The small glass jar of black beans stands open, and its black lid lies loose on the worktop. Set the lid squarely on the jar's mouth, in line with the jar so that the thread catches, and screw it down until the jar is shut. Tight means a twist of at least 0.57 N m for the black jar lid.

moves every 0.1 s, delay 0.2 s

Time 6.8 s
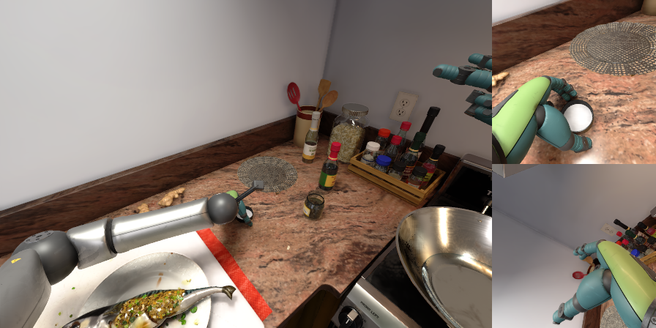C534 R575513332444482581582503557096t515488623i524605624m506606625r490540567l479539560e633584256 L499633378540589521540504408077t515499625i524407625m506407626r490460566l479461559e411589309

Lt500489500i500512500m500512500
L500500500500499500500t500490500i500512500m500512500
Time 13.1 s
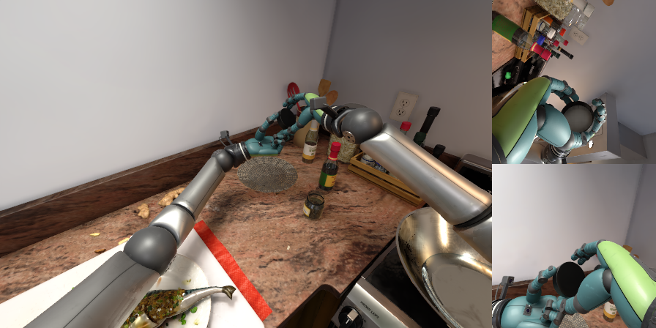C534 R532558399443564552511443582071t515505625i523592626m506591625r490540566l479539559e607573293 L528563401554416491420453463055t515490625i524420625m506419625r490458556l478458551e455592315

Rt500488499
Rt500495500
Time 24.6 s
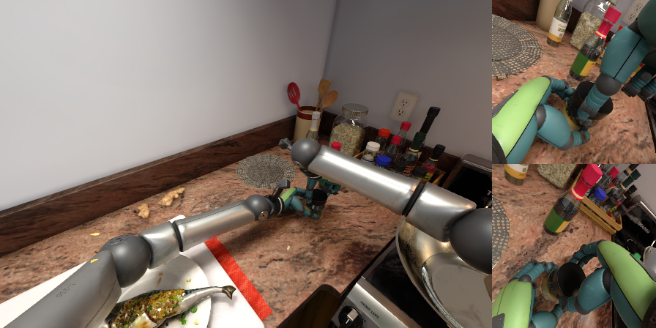C534 R558615381500600500591500542055t514510624i524580625m506580625r490543556l478542551e589567303 L555630381587547489488498401054t516489625i525421626m507420626r490457555l478458550e442596313

R500501499500514499500
hold
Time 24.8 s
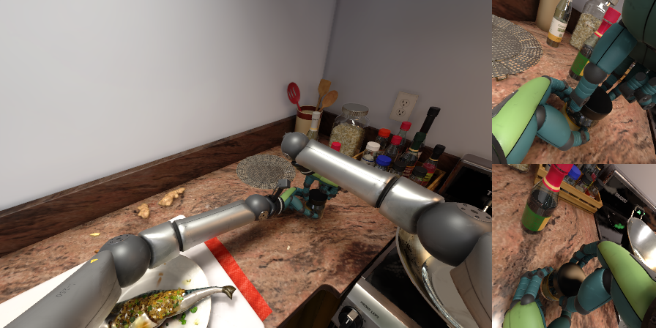C534 R558615381500600500599500511055t514510624i524580625m506581625r490543556l478542551e579567306 L555629381587547489488499401054t515489625i524421626m506420626r490457555l478458550e442596313

hold
R500501500499500500500t503519498
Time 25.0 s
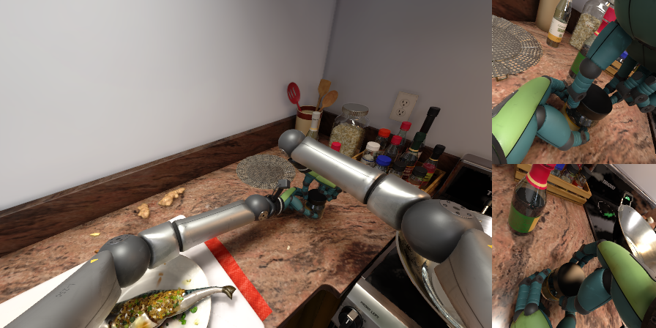C534 R558615381500600500600500499055t514510624i524580625m506581625r490543556l478542551e575567307 L555629381588547489488499401054t515489625i524421626m506420626r490457555l478458550e442597313

hold
hold
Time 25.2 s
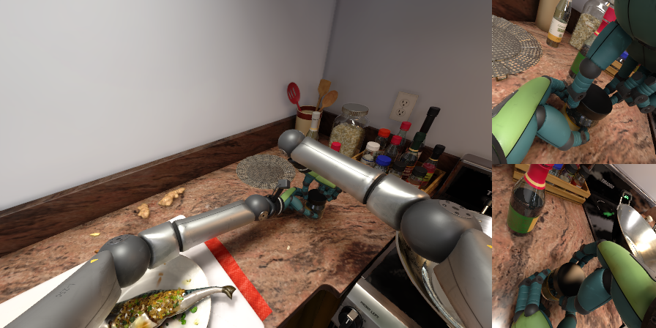C534 R558615381501600501600499499055t514510624i524580625m506581625r490543556l478542551e575567307 L555629381587547489488499401054t515489625i524421626m506420626r490457555l478458550e442597313

hold
R500501500500501500500t503517498i500492499
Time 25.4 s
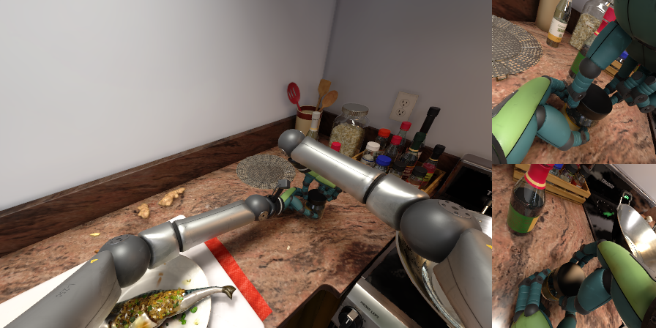C534 R558615381500600500600500499055t515510624i524580625m506581625r490543556l478542551e575567307 L555629381588547489488499401054t515489625i524421626m506420626r490457555l478458550e442597313

Rt501508500i500497500m500497500
R500501500500501500500t500499500i500501500m500501500
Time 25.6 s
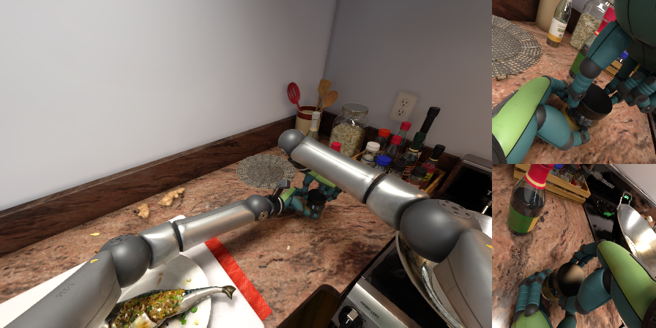C534 R558615381500600500600500499055t515510624i524580625m506581625r490543556l478542551e575567307 L555629381588547489488499401054t515489625i524421626m506420626r490457555l478458550e442597313

hold
R499501500499497500500t500499500i500502500m500502500
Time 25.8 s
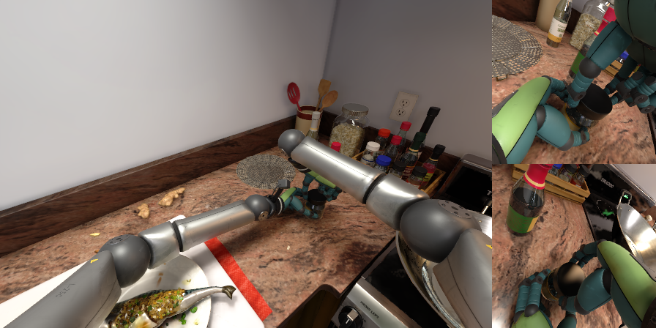C534 R558615381500600500600500498056t515510624i524580625m506581626r490543556l478542551e575567307 L555629381588547489488499401054t515489625i524421626m506420626r490457555l478458550e442597313

R499500500499491500500t500498500i500502500m500502500
R500500501500475500500t500496500i500504500m500504500
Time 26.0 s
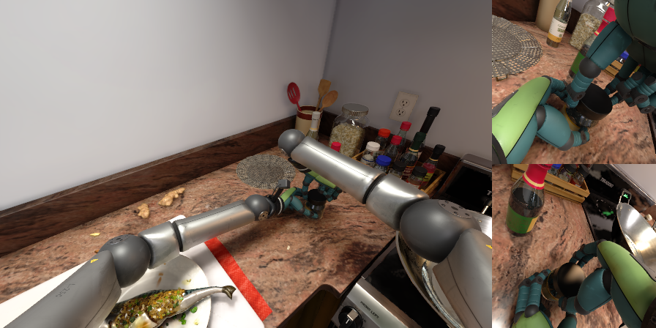C534 R558615381500600501600500498059t514508624i524582625m506582626r490543556l478542551e575567307 L555629381587547489488499401054t515489625i524421626m506420626r490457555l478458550e442597313

R500500501500459500500t500492500i500509500m500509500r500500503l501498502
R501500499499452500500t500495500r500499504l500499503e548497483
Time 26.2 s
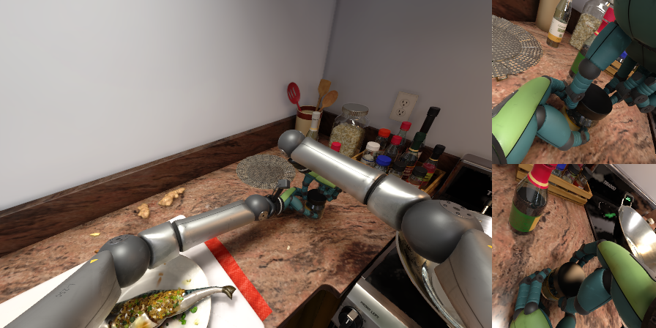C534 R558615381500600500600500504060t515508624i524583625m506583626r490543556l478542551e576567307 L555629381587547489488499401054t515489625i524421626m506420626r490457555l478458550e442597313

R500500499499452501500r500498507l500499504e546495481
R500500500500451501500l500499503e543496479
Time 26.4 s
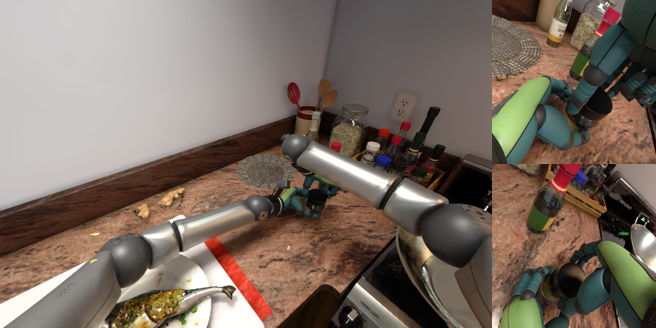C534 R558615381501600500594499533067t515504624i524586625m506586626r490543557l478542551e585567304 L555629381587547489488499401054t515489625i524421626m506420626r490457555l478458550e441597313

R500500500500451501500r500500503l501498504e539498478
R500499500500452501500r500500502e534499478
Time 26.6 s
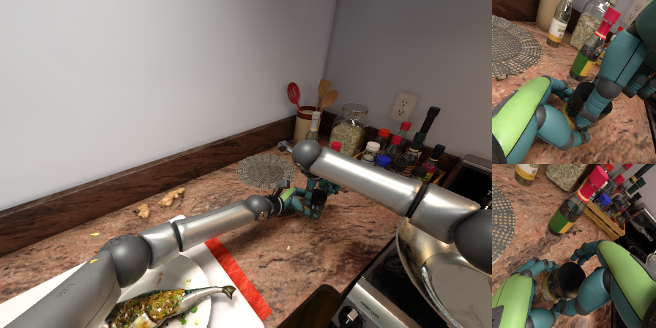C534 R558615381501600499576500564075t515502624i524591625m506591626r490542560l478541554e595566301 L555629381588547489488499401054t515489625i524421626m506420626r490457555l478458550e442597313

R500499500500452501500r500500502l501499503e529500480
R500499501500452501500e522501483
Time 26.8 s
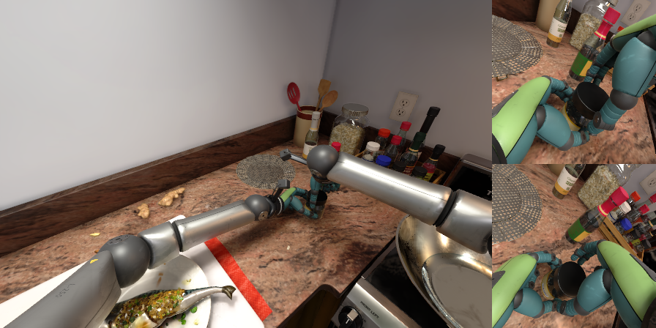C534 R558616381501600499548500588075t514502624i524592625m506592626r490541563l478540556e604566296 L555629381587547489488499401054t515489625i524421626m506420626r490457555l478458550e441597313

R500499501499454502500r500500502e515498488
R501500501499457502500r500499501l500500501e508498494
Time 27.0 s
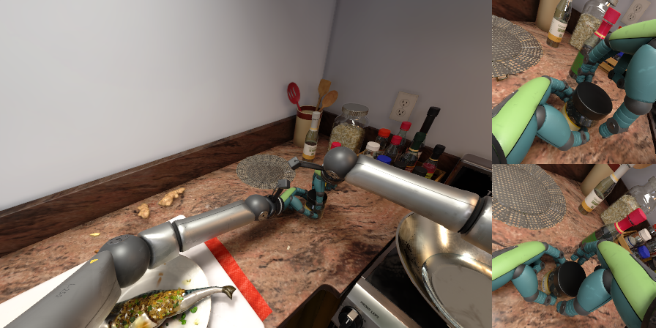C534 R558616381502600499513500599075t514501624i524592625m506592626r490541564l479539558e610566292 L555629381588547489488499401054t515489625i524421626m506420626r490457555l478458550e441597313

R501499502500458501500
R500499502500459501500
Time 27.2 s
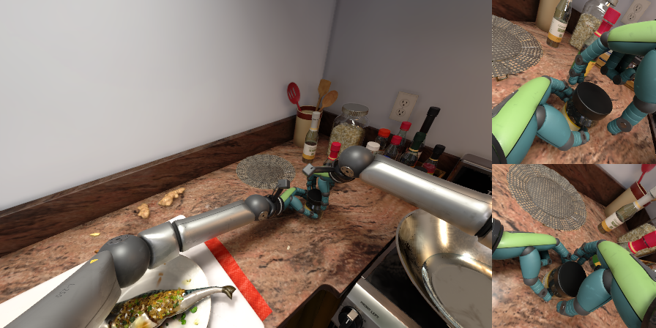C534 R558616380501600499479501598075t514501624i524592625m506592626r490541565l479539559e613565289 L555629381588547489488499401054t515489625i524421626m506420626r490457555l478458550e441597313

R499500501500460501500
R500500500500461501500
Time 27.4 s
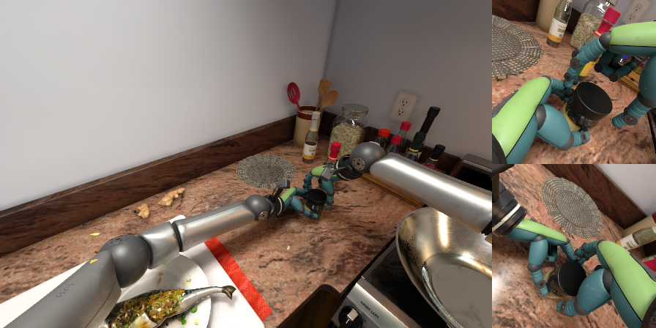C534 R558615381501600499449501586075t514501624i524592625m506592626r490540566l479539559e613566289 L555629381587547489488499401054t515489625i524421626m506420626r490457555l478458550e441597313

R500500500500465501500
R499500500500472501500
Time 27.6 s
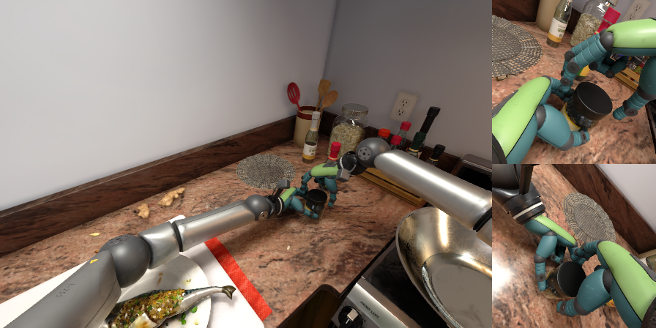C534 R558615381501600499426501567075t514501624i524592625m506592626r490540566l479539559e611568291 L555629381587547489488499401054t515489625i524421626m506420626r490457555l478458550e441597313

R499500500500484500500
hold
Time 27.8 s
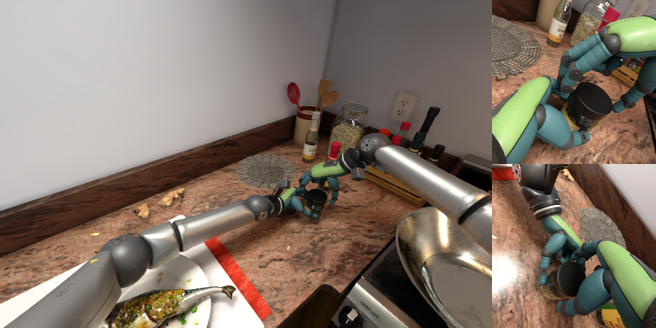C534 R558615381500600499411501545075t514501624i524592625m506592626r490540566l479539559e606570294 L555629381587547489488499401054t515489625i524421626m506420626r490457555l478458550e442597313

hold
R500499500500500500500
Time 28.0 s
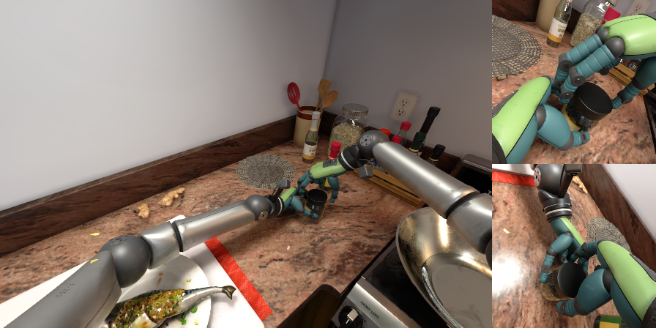C534 R558615381500600499405500533075t514501624i524592625m506592626r490540566l479539559e602570296 L555629381588547489488499401054t515489625i524421626m506420626r490457555l478458550e442597313

Rt501503500i500496500m500497500
R501500501t501509500i500491500m500491500
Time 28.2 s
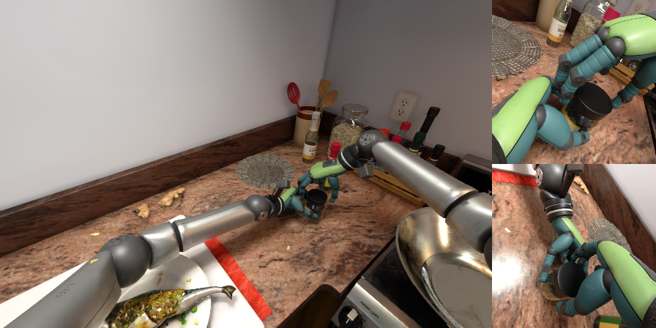C534 R558615381500600499405500532075t514501624i524592625m506592626r490540566l479539559e602570296 L555629381588547489488499401054t515489625i524421626m506420626r490457555l478458550e442597313

R501501501500501500500t500512500i500488500m500488500
R500500500500502500500t500512500i500488500m500488500
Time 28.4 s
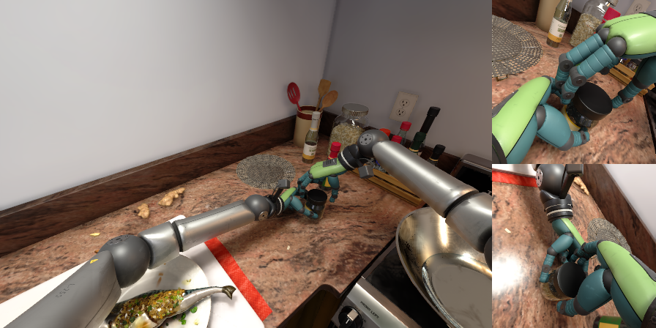C534 R558615381500600499405500532072t515503624i524590625m506590626r490540566l479539559e602570296 L555629381588547489488499401054t515489625i524421626m506420626r490457555l478458550e442597313

R500500500500504500500t500511500m500488500
R500500500500509500500t501509500i499496500m500496499e510497494
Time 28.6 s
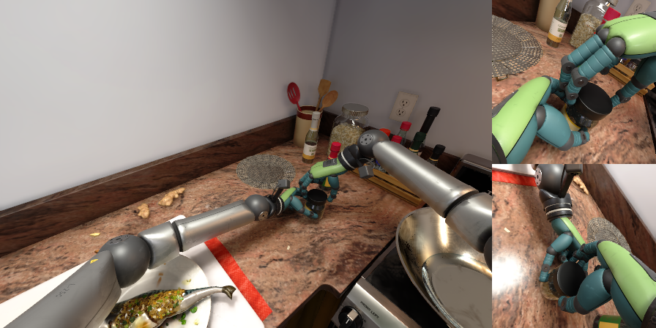C534 R558615381500600499406500533058t515510624i524583625m506582626r490540566l479539559e602570296 L555629381588547489488499401054t515489625i524421626m506420626r490457555l478458550e442597313

R501500500500517499500t502527496i498489499m500490497r500500498l501501498
R501501500500529499500t504543489i498481497m499482494r500500497
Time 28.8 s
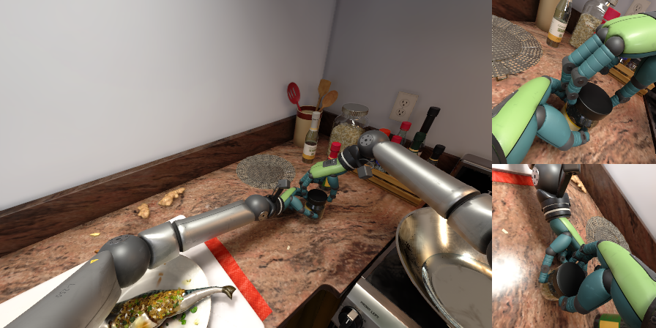C534 R558615381500600499407500537056t515509625i524581626m506580626r490540566l479539559e603570296 L555629381588547489488499401054t515489625i524421626m506421626r490457555l478458550e442597313

R500501500501538500500t504545487i498478496m499480493l501501497
R500501499501540500500t504545486i498475495m499477493r500500497
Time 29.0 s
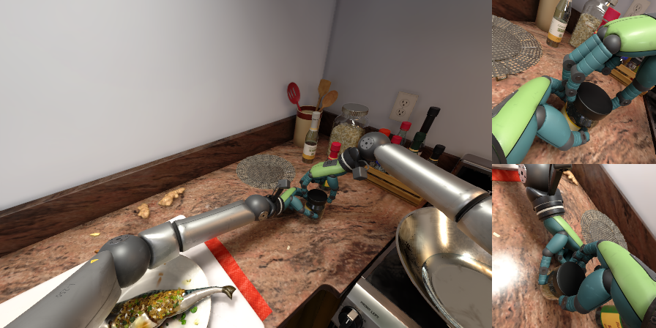C534 R558615381501600499414501551055t515511625i524581626m506581626r490540565l479539558e606569294 L555629381588547489488499401054t515489625i524421626m506421626r490457555l478458550e442597313

R500501500500540500500m500477493r500500497l500500498
R500500500500541500500r500500497l500500498
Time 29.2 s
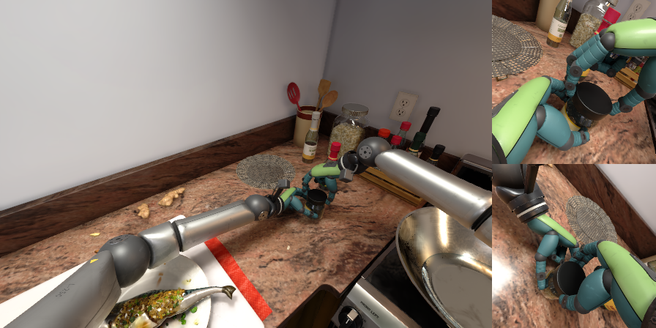C534 R558615381501600500433501574054t515512625i524581626m506580625r490540563l479540557e611568290 L555629381587547489488499401054t515489625i524421626m506421626r490457555l478458550e441597313

R500501500500542500500r500500497l500500498
R500501500500544500500
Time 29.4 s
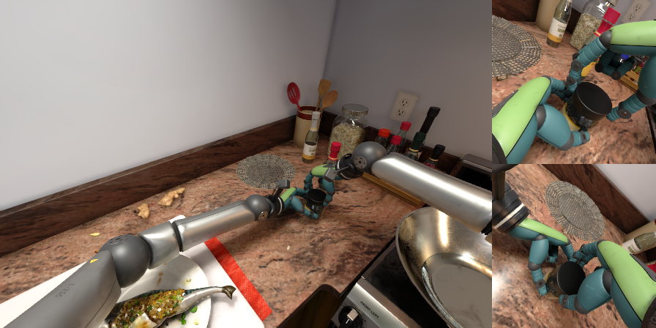C534 R558615381501600500457501590053t515512625i524581626m506580625r490540561l479540556e614566289 L555629381587547489488499401054t515489625i524421626m506421626r490457555l478458550e442597313

R499501501500546500500r500501497l500501498
R499500501500548499500
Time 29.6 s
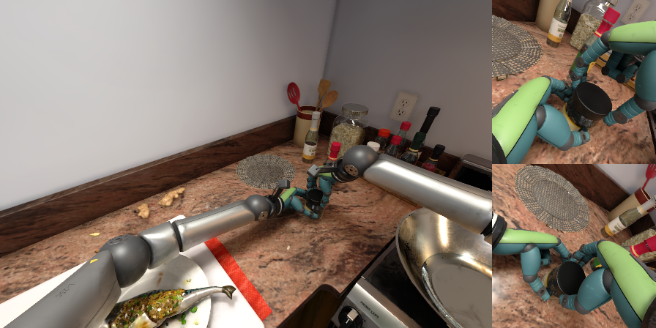C534 R558615381500600500488500599053t515512625i525581626m506580625r490540560l479540554e613564289 L555629381587547489488499401054t515489625i524421626m506421626r490457555l478458550e441597313

R500500501500544499500
R500500501500539499500r500501498l500501498
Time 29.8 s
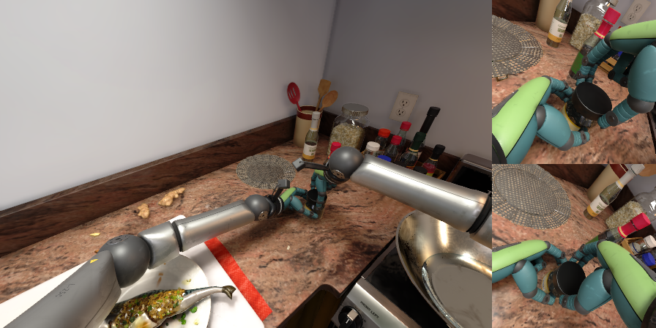C534 R558615381500600500522500597054t515512625i525581626m506580625r490540558l479540553e610564292 L555629381588547489488499401054t516489625i524421626m506420626r490457555l478458550e441597313

R500500500500536499500e471499517
R500500500500536499500e469499517
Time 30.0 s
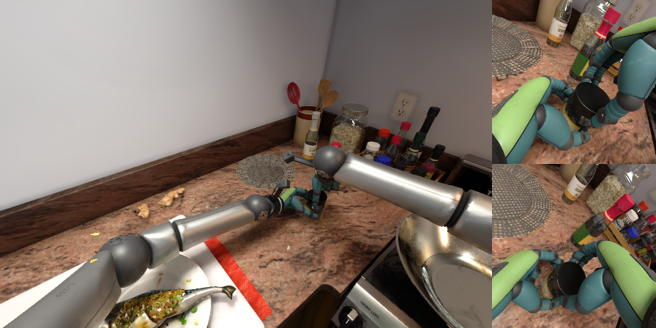C534 R558615381500600500551500586054t513512624i525580626m506580625r490541558l479541552e605564295 L555629381588547489488499401054t515489625i524421626m506420626r490457555l478458550e442596313

R500500501500536500500t509546486i497477495r499502499e467501516
R500500501499536500500t514546486
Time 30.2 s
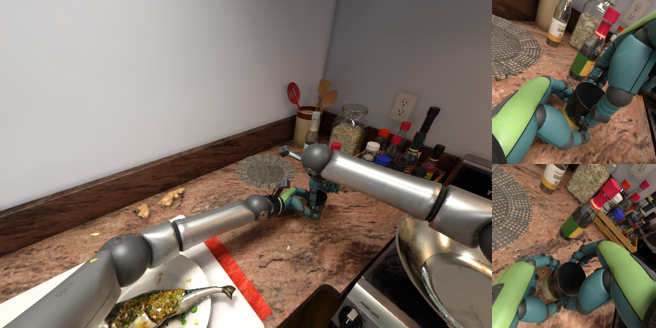C534 R558616381500600500572499570053t510512624i525580626m507580625r490541556l478541551e599565299 L555629381587547488487499401054t515489625i524421626m506420626r490457555l478458550e442596313

R501499500499537499500t519546486i496480495
R500500500500500500500t524546486m497476492 L500500500500500500500
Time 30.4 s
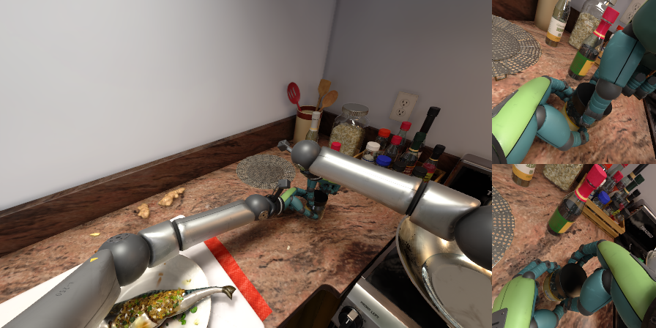C534 R558616381500600501587500549052t502512623i526577625m508581626r490542556l478542551e592565302 L555629380587547488487499401054t514489625i524421626m507420626r490457555l478458550e441596313

Rt527546486i495481496 Lt509451484m498529490
hold
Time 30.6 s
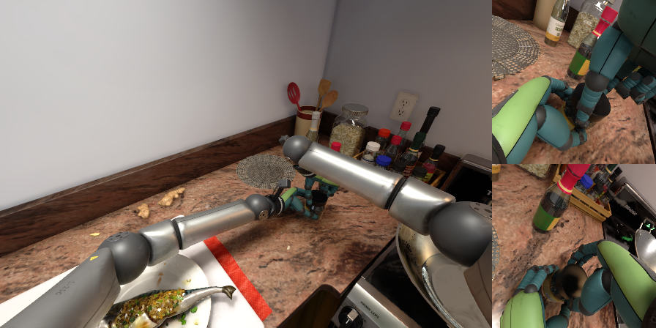C534 R557616381500600500595500531051t500512623i526576625m508581626r490543556l478542551e585566305 L556629380587547487486498401052t511488624i524421626m507420626r490457555l478458550e442595314

Rt521549485i496481496m498479494
hold
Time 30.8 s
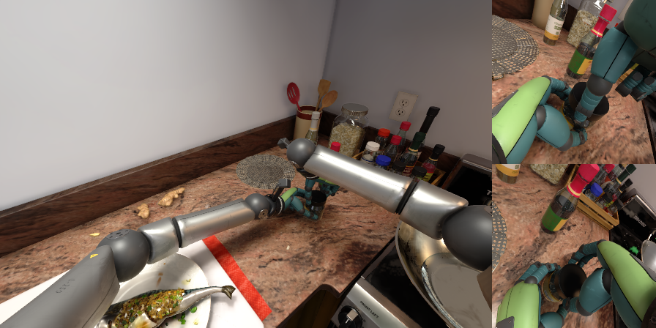C534 R557616381500600501589500545053t507510624i525577625m507579625r490543556l478542551e588566304 L556629380587548486485498401052t512488624i524421626m506420626r490457555l478458550e441594314

Lt510452484m500530490
R502500501500504500500t522549484
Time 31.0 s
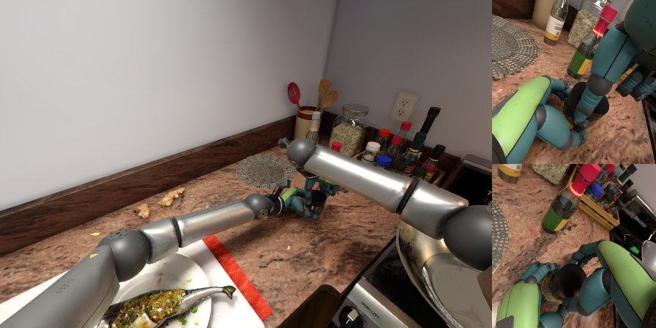C534 R557616381500600500589500545053t508510624i525577625m506579625r490543556l478542551e589566303 L556629380587547486485498401052t512488624i524421626m505420626r490457555l478458550e441594314

R501500501500508500500
R501500501500509500500
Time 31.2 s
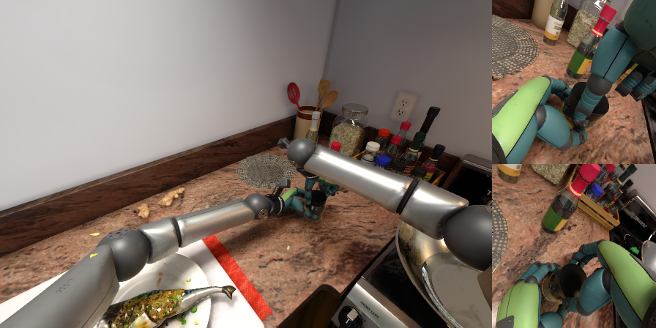C534 R557616381500600500589500545053t508510624i524577625m506579625r490543556l478542551e589566303 L556629380587547485485498401052t513488624i524421626m506419626r490457555l478458550e441594314

hold
hold
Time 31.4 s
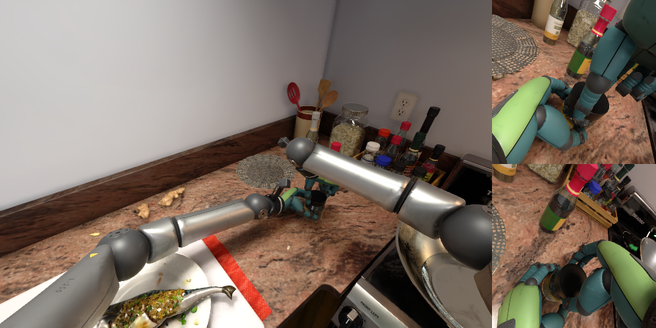C534 R557616381500600500591500541053t508510624i524577625m506579625r490543556l478542551e588566304 L556629380587548485484498401052t512487624i524421626m507419627r490457555l478458550e441594314

R500500500500500500500 Lt511453484i497529492m498531488
hold
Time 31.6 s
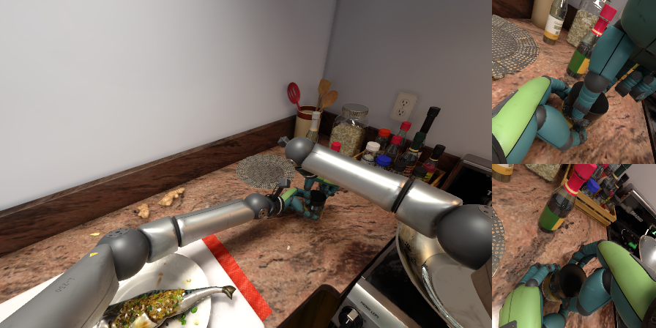C534 R557616381500600500592500540053t508510624i524577625m506579625r490543556l478542551e587566304 L556629380587548485484498401052t512487624i524421626m507419627r490457555l478458550e441593315

Ri496479495
Lt512452484m499531489
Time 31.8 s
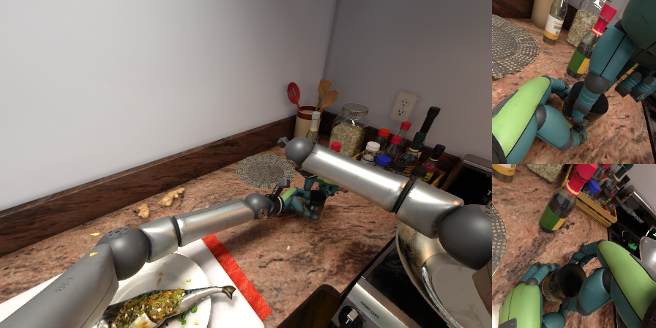C534 R557616381500600500591500542053t509510624i524578625m506579625r490543556l478542551e588566304 L555629380587548485484498401052t512487624i525421626m507419627r490457555l478458550e441593315

hold
R500500500500500500500
hold
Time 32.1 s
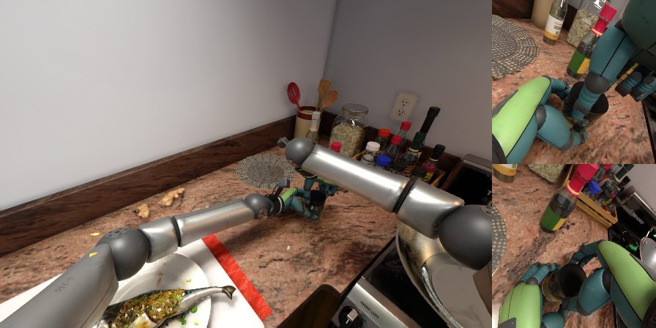C534 R557616381500600500591500542053t509510624i524578625m506579625r490543556l478542551e588566304 L555629380587548485484498401052t513487624i525421626m507419627r490457555l478458550e441593315

hold
hold
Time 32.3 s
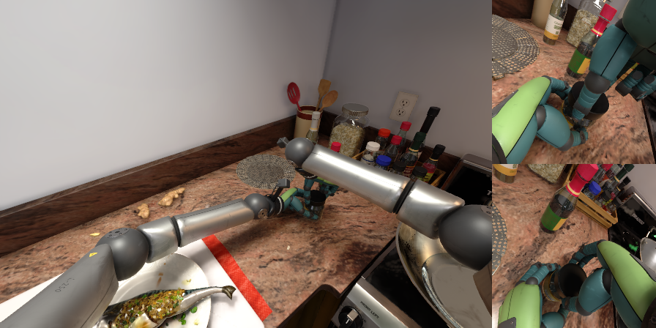C534 R557616381500600501590500543053t509510624i524578625m506579625r490543556l478542551e588566303 L555629380587548485484498401052t514487624i525421626m508419627r490457555l478458550e441593315

R502500501500507500500t515534494i497486498m499486497 Lt512452484
R504501502500510500500t504508500i499497500m500496500
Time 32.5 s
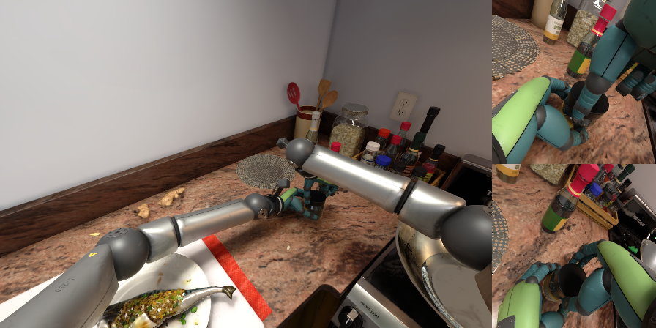C534 R557616381500600501590499544054t510510624i524578625m506579625r490543556l478542551e588566303 L555629380587548485484498401052t514487624i525421626m508420627r490457555l478458550e441593314

R503501502500509500500t501499500i500501500m500501500 L500500503
Rt503499500i500502500m500501500
